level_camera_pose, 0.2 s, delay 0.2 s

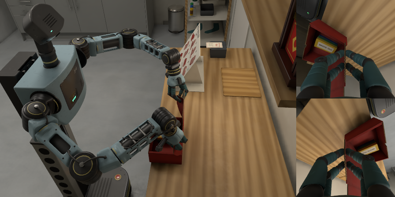R 56 845 664, 23 94 25, -75 1 66, 0, tips 18 -8 130, 19 5 131, -19 7 130, -19 -6 131. L 92 846 946, 15 94 -30, 89 0 45, 0, tips 19 5 130, 19 -8 130, -19 -8 131, -19 5 130. Base. Camera 1033, -5 66 75, 100 8 0
R514711416523594525425501566000t500500500i500500500m500500500r500500500 L523711486515594470589500545000t500500500i500500500m500500500r500500500 B500500500

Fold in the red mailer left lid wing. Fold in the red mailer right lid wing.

R511711419532593516452501588000t500516492i500477486m500479488r500523486 L520711484527593476568499573000t500485492i500521488m500523487r500479487
